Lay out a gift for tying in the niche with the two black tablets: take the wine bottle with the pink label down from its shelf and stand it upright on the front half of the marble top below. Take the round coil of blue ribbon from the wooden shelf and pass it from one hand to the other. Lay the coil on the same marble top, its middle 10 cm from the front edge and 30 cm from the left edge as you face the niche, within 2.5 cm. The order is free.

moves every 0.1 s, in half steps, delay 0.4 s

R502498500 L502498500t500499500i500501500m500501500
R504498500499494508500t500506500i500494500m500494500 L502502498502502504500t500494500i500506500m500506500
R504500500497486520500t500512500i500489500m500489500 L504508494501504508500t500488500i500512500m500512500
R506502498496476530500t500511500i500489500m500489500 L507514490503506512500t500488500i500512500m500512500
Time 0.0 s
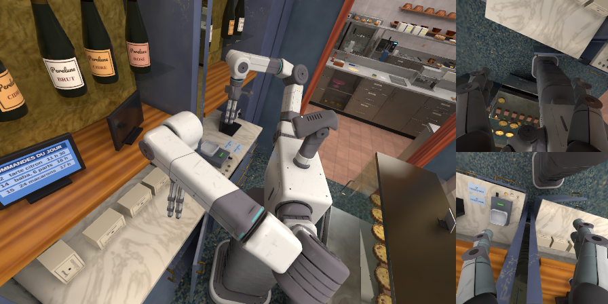C543 R523638471500600500485500401126t500425646i512574647m488574647e604599516 L482639346500600500514500599126t500575645i512426647m488426647e549601283

R508504499495468538500t500509499i500490499m500490499 L507518490505506516500t500490500i500511500m500511500
R506506498493466544500t500507500i500489500m500489500 L505522488507508520500t500493500i500511500m500511500
R504508500493464544500t500506500i500490500m500490500 L503524488507510520500t500495500i500504500m500504500
R502508498493462544500t500506500i500495500m500495500 L499528486509510521500t500495500i500504500m500504500
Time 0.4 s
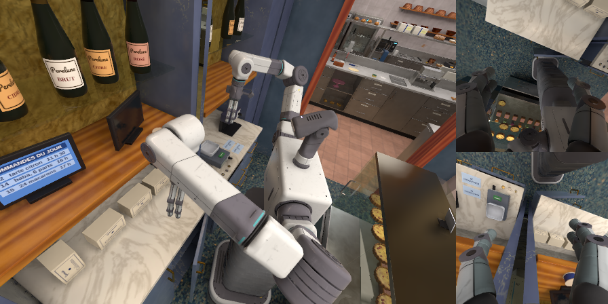C543 R523639471488599498495497400111t500435646i512564647m488564647e608604521 L482641345495600501517499599110t500564646i512437647m488437647e550603279

R500508496493462544500t500506500i500497500m500497500 L497530486509508519500t500494500i500504500m500504500
R500508494493462544500t500503501i500494500m500494500 L499530486509508519500t500498501i500507500m500507500
R499508492495462542500t500498500i500499500m500499500 L499528488511510521500t500502500i500501500m500501500
R499510490497462542500t500502500 L499530488511510521500t500499500i500500499m500500499
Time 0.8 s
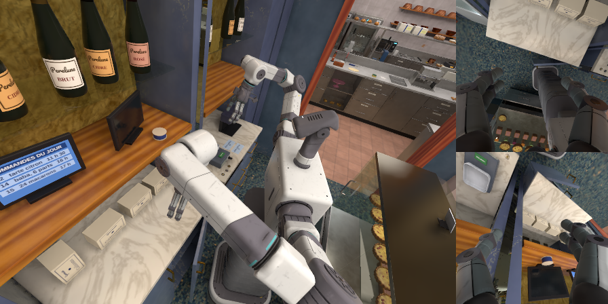C543 R523641471459590485524495403092t500443646i512553647m488553647e614624534 L482647343480598508524497597095t500557646i512445647m488445647e555610270

R499510486497460542500t500509500i500494500m500494500e433670515 L499532488511510519500t500490500i500508500m500508500
R495510484497460542500t500502500i500501500m500501500 L497532488511510519500t500498499i500500499m500500499
R493510481499460540500 L497532490511510519500t500500499i500499500m500499500
R492510477501458540500t500497499 L497532492511510519500
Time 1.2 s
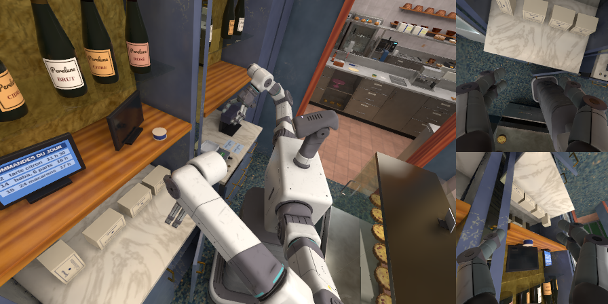C543 R522643469439572467551504414088t500445646i512550647m488550647e606657545 L481653341467593517531494595089t500555646i512449647m488449647e558622260

R488510475503460540500 L498532494511510519500
R486508471509462541500 L498532498511510519500
R482506465515462541500 L498532500511510519500
R479506462521464540500 L498530502511508517500
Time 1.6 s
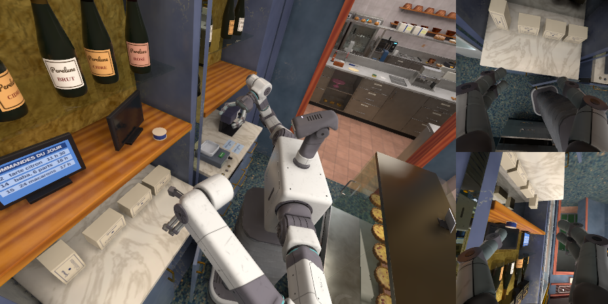C543 R519645464433551446571523434086t500448646i512550647m488550647e593689541 L480661339456585527539491592085t500552646i512450646m488450646e560639253

R473504460527466538500 L496530506511508519500
R469500460534470536500 L495530510511510521500
R465498461538476535500e459458511 L497530512509510521500
R464496463542480533500e451446511 L499528514509508519500e515588515
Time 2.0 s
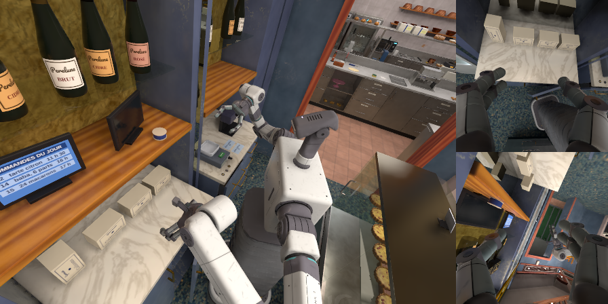C543 R515647457438538432576551459086t500448645i512551647m488551647e587702535 L478668339447576537547490588086t500552645i512450646m488450646e561661249

R464494463546482531500e441440506 L497528516511508519500e521580517
R460492467550484527500e426436497 L497528520511510521500
R458492469551486523500e415442484 L497528522511510521500
R456488471551486521500e410444474 L496526524511508519500
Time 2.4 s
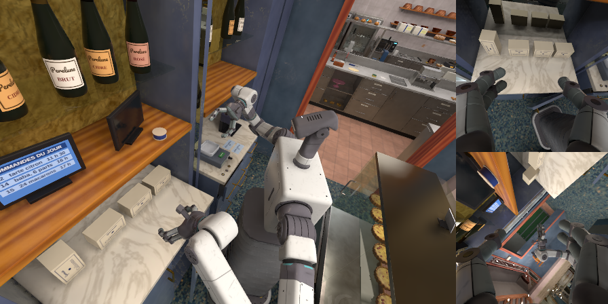C543 R507647448441542431565576491086t500448645i512551647m488551647e578694537 L477675342439565546554491583086t500552645i512450646m488450646e562683251

R456488473553488520500e410444466 L496526526509508519500
R455488477553488516500 L496524528509508519500
R451484479555488514500 L498522530509508519500
R449484480555488510500 L498520528509506517500
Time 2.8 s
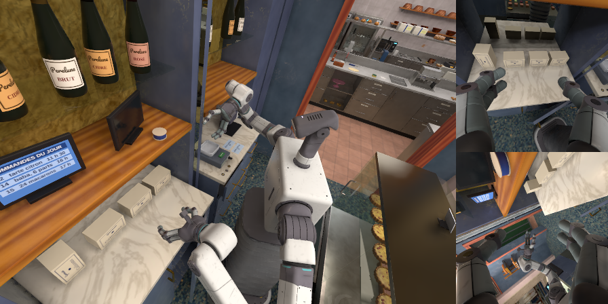C543 R497646441440556443548583529086t500448645i512551647m488551647e560681534 L475681347434551556561493579086t500552645i512450646m488450646e568700256

R447484484556488506500 L496518528507506515500
R443486488554486500500 L494516528507506513500
R437484490556486498500e461410451 L494514528507504513500
R436486494553486494500e481396459 L492512524505504510500
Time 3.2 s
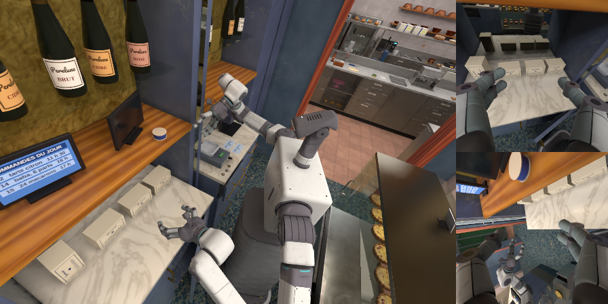C543 R486644437438569463536567565086t500448645i512551647m488551647e543667524 L474686353431538562566497575086t500552645i512450646m488450646e573709261

R440484498547486491500e489404459 L492510524
R442490502541486491500e489422455 L497506518502502504500
R443490506535488490500e491432455 L499498510
R451498509527490490500e491452459 L502498502500500500500
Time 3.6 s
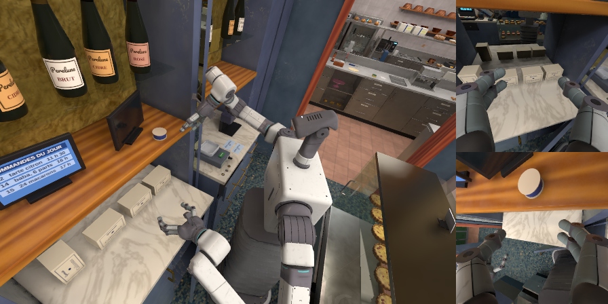C543 R472641435443581488529533590086t500448645i512551647m488551647e534648513 L471689359431529566569499572086t500552645i512450646m488450646e575714264

R459504509521492491500e488476465
R473506508512496497500 L504496502
hold
hold
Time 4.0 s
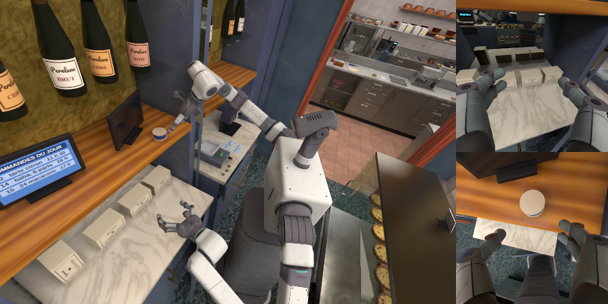C543 R459641436451587506522506597086t500448645i512551647m488551647e532633504 L470691361431527567569500572086t500552645i512450646m488450646e573714265

R504496502500500500500
R504496502
hold
hold
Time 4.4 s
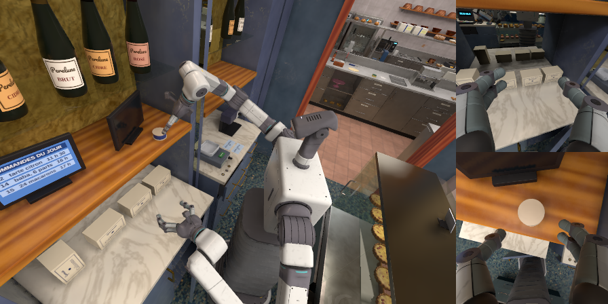C543 R455642437452587510520500598086t500448645i512551647m488551647e531632501 L470690361431528567569500572086t500552645i512450646m488450646e573715265

hold
R506496504 L504494502
hold
hold
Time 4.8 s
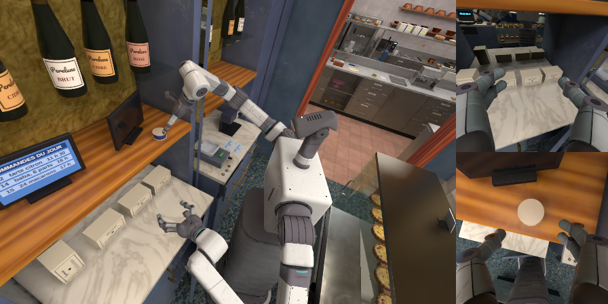C543 R455641437452587510520500598086t500448645i512551647m488551647e531632501 L470690361431528567569500572086t500552645i512450646m488450646e573715265

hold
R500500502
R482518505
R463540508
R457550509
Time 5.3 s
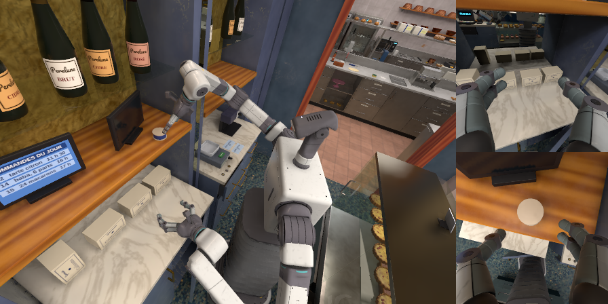C543 R456641437452587510520500598086t500448645i512551647m488551647e531632501 L471690361431528567569500572086t500552645i512450646m488450646e573714264

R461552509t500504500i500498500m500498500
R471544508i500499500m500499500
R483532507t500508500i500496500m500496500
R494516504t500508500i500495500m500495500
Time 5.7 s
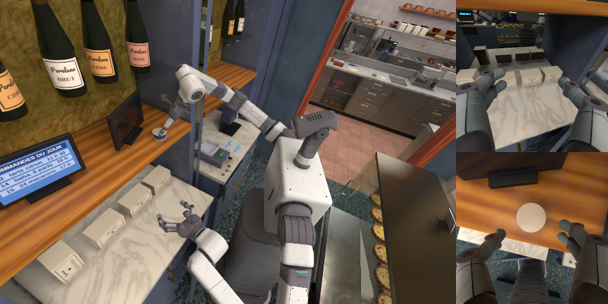C543 R449649438453588510520500598086t500448645i512551647m488551647e529636500 L471690361431528567569500572086t500552645i512450646m488450646e573714264

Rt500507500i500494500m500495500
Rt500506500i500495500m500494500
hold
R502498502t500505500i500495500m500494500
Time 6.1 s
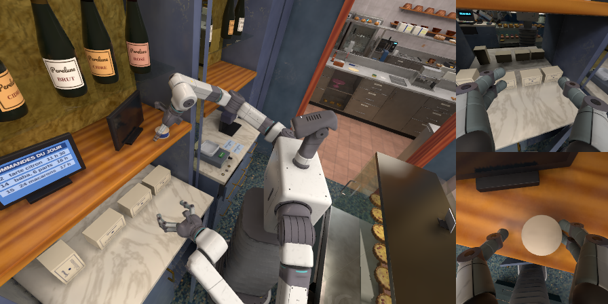C543 R444656439453588510520500598077t500455645i512548647m488549647e528639501 L471690361431528567569500572086t500552645i512450646m488450646e573714264

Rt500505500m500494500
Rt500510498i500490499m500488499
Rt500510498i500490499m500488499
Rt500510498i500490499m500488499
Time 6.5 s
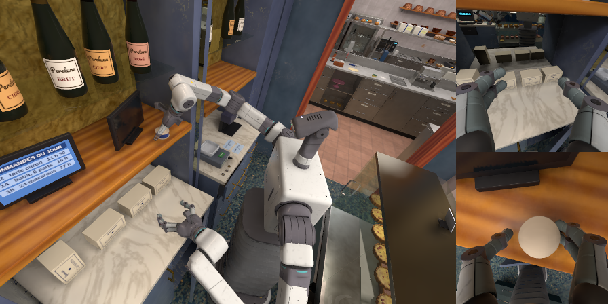C543 R444656439453587510520500598066t500461645i512543647m488545647e528639501 L471690361431528567569500572086t500552645i512450646m488450646e573714264

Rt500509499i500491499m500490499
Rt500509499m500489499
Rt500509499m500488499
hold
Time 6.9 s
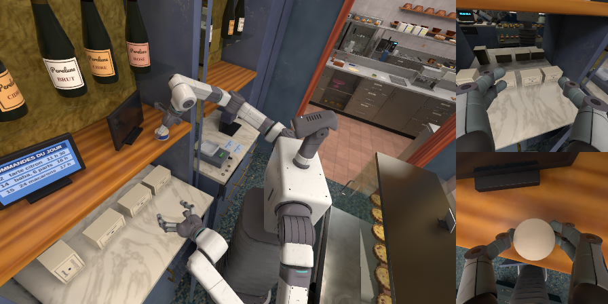C543 R444656439452587510520500598050t500469644i512534646m488537646e528639501 L471690361431528567569500572086t500552645i512450646m488450646e573714264

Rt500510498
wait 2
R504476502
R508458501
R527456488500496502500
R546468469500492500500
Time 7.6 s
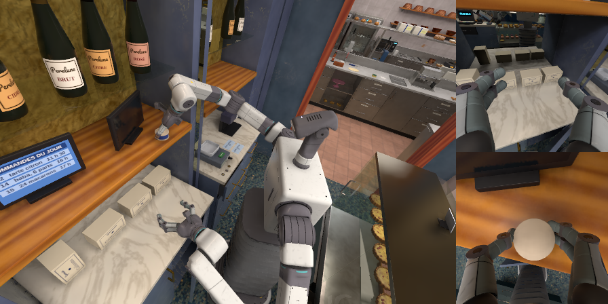C543 R444656439453587510520500598048t500469645i512532646m488536647e528639501 L471690361431528567569500572086t500552645i512450646m488450646e573714264

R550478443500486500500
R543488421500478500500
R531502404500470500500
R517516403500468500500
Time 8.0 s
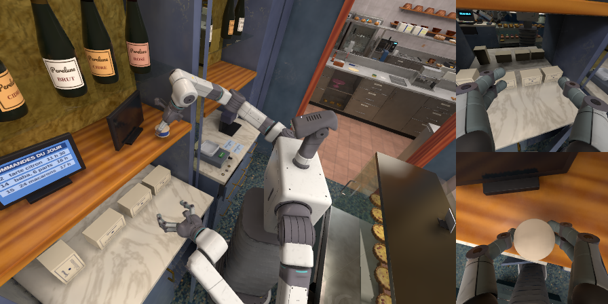C543 R447650437452587509518500598048t500469645i512532646m488537647e528636500 L470690361431528567569500572086t500552645i512450646m488450646e573714264

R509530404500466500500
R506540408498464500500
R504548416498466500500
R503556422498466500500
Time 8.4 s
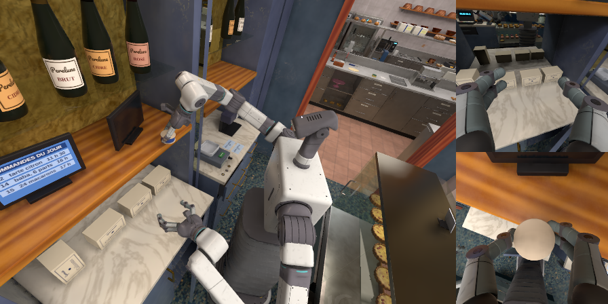C543 R455649419451587500500500600048t500469645i512532646m488537647e525636492 L471690361431528567569500572086t500552645i512450646m488450646e573714264

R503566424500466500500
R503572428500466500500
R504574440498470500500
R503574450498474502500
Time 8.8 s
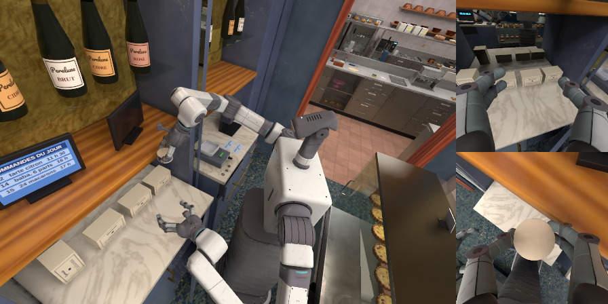C543 R455659398453587488475500597048t500469645i512532646m488537647e520641484 L470690361431528567569500572086t500552645i512450646m488450646e573714264

R505568462500480502500
R504560474500486500500
R505552484498490500500
R505542492498494500500
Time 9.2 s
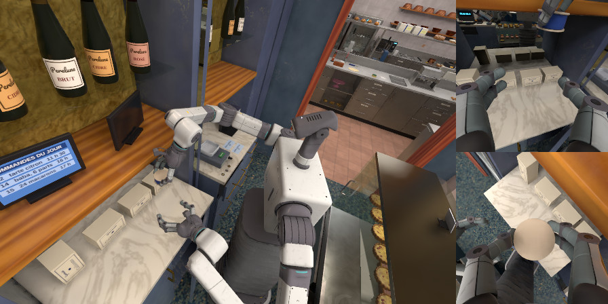C543 R455675383458588477452500588048t500469645i512532646m488537647e517651479 L471690361431528567569500572086t500552645i512450646m488450646e573714264

R504522498
hold
hold
hold
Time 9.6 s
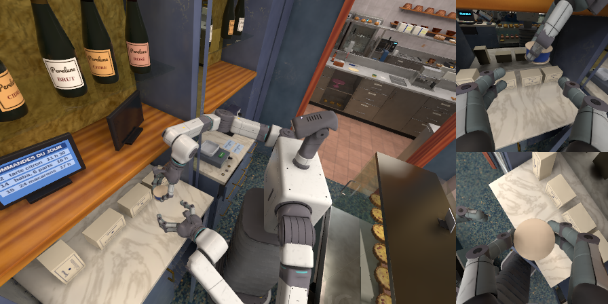C543 R455688377460587472444500583048t500469645i512532646m488537647e516657478 L471690361431528567569500572086t500552645i512450646m488450646e573714264

hold
hold
R502496504
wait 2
R504496502
hold
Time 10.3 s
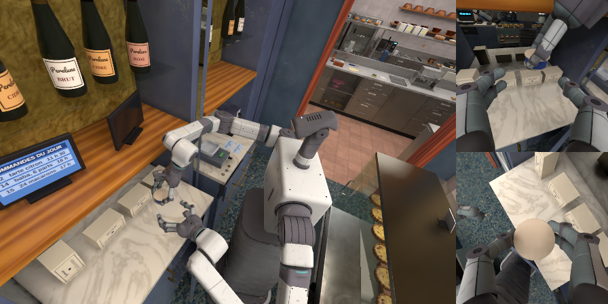C543 R455690377460587472443500582048t500469645i512532646m488537647e516658478 L471690361431528567569500572086t500552645i512450646m488450646e573714264

L497498514
L484500533
L471500546
L462500552
L463498550
